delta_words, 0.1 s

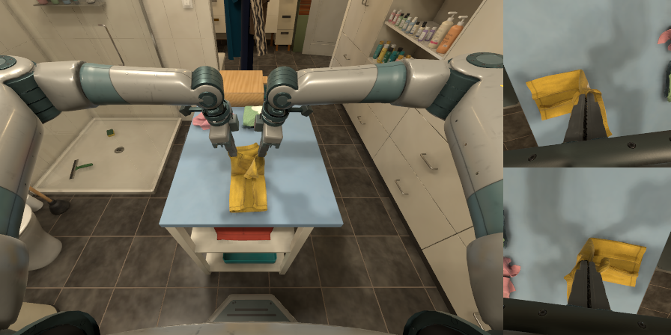R 35 470 459, -13 97 18, 0 19 -98, 2. L -63 469 459, 14 97 19, 0 -19 98, 2. Base. Head 0 50. Camera 636, 0 77 64, 100 0 0

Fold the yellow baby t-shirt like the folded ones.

R up 1 away 18 tipaway 0 close 2 L up 1 away 18 tipaway 0 close 2 B487500500 E499500
